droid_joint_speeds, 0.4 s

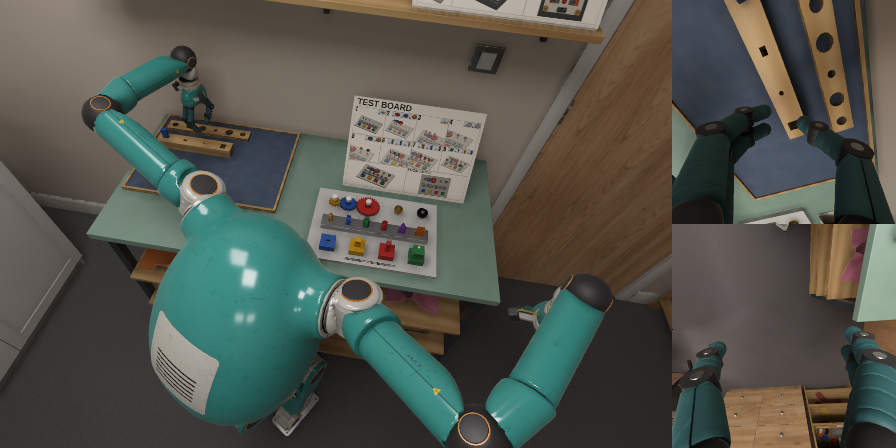R joints 105 141 -69 109 115 -99 -30, 272 -555 1013, 0 0 -100, 89 46 0, 126, tips 0 -75 146, 12 74 147, -12 74 147. L joints 107 123 -84 94 -72 88 -2, 369 595 933, 0 0 -100, 100 5 0, 28, tips 0 23 145, 12 -22 146, -12 -22 147. Torso joints 371. Base. Camera -239 -380 1824, 50 33 -80, 60 -79 5

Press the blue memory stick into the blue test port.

[0.00, 0.00, -0.01, 0.00, 0.00, 0.01, 0.00, 0.00, 0.000, 0.000, 0.000, 0.000, 0.000, 0.000, 0.000, 0.000, 0.000, 0.00, 0.09, -0.36, -0.71, 0.08, -0.08, 0.02, 0.78, 0.000, 0.000, 0.000, 0.000, 0.000, 0.000, 0.000, 0.000, 0.000, 0.003, 0.000, 0.000, 0.000]
